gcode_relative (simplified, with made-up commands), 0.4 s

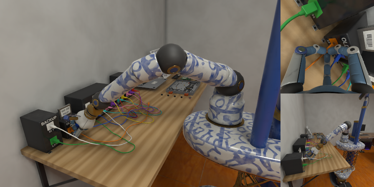R 675 300 40, 69 2 -72, 37 -86 34, 5, tips 0 -11 133, 9 5 132, -10 5 134. Base. Camera 42 841 494, 43 -83 -34, -89 -45 -4

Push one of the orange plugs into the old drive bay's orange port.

G91 G1 X4.8 Y-0.1 Z2.4 A0.0 B-2.5 C-0.5 S0.0
M100 (thumb) 0.0 7.5 -5.4
M100 (index) -8.4 -4.6 -6.5
M100 (middle) 10.7 -4.4 -8.6
